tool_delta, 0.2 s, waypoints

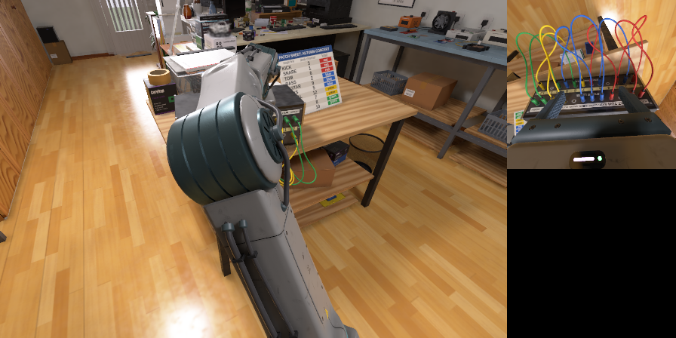R -15 360 658, -12 89 44, -97 0 -26, 101. Base. Head -11 39. Camera 1316, 0 63 78, 100 0 0

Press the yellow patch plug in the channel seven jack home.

R517513476500498500509 B500500500
